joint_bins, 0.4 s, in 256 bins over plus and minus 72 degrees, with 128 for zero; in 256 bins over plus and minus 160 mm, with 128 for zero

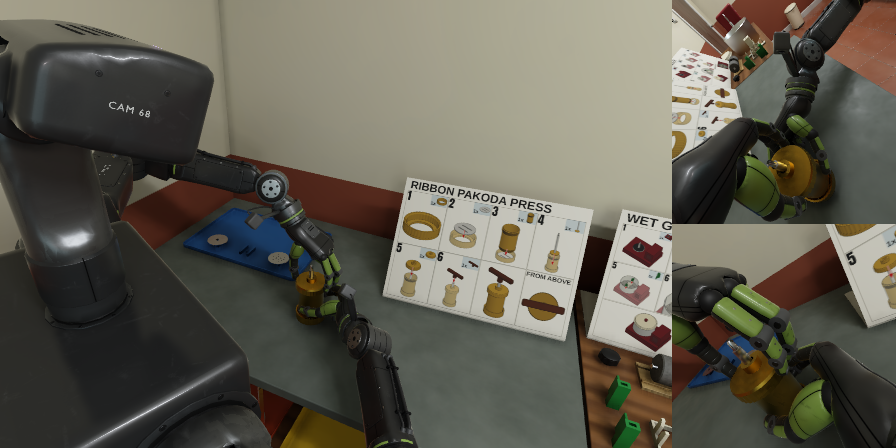R joints 37 6 -58 81 65 -28 43, 456 206 44, -30 88 -38, 95 32 0, 51, tips 15 14 124, 23 80 125, 7 80 125, -10 43 56, -22 42 51. L joints 101 62 -111 107 110 -45 -32, 455 209 104, 0 1 -100, -41 91 1, 63, tips 15 -7 125, 24 -85 125, 7 -85 125, -11 -43 56, -22 -42 51. Torso joints 429. Base. Camera -16 -346 669, 60 62 -50, 74 -67 5

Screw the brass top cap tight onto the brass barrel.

128 128 128 128 128 128 128 96 128 128 128 128 128 128 128 128 128 128 128 128 128 128 128 111 108 150 94 154 77 46 129 128 128 128 128 128 128 128 128 128 128 128 128 128 128 128 128 128 128 128
